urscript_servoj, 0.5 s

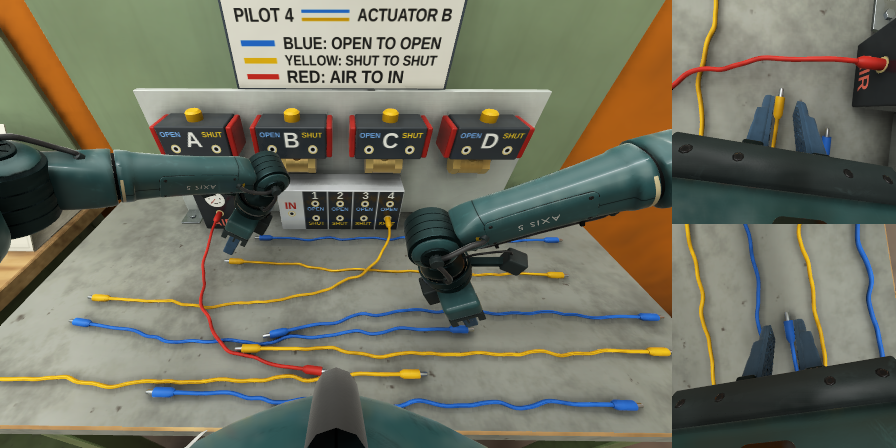R joints 106 31 -126 120 -94 89 -5, 361 -224 67, 1 -50 -87, -100 -2 -1, 23. L joints 92 25 -109 82 -105 97 -38, 524 223 65, 4 52 -85, 99 -10 -1, 23. Torso joints 358. Base. Head 0 42. Camera 113 0 492, 74 0 -67, 0 -100 0
servoj([1.8577, 0.5449, -2.1966, 2.0999, -1.6446, 1.5611, -0.0873]) # right
rq_move(201) # right
servoj([1.6013, 0.4326, -1.9072, 1.4283, -1.8262, 1.6910, -0.6665]) # left
rq_move(201) # left
set_torso([0.358])
set_base([0.000, 0.000, 0.0000])
set_head([0.0005, 0.7337])

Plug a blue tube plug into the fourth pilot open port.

servoj([1.8198, 0.5286, -2.2150, 2.0761, -1.6661, 1.5379, -0.0656]) # right
set_base([0.000, 0.000, 0.0003])
set_head([0.0016, 0.7332])
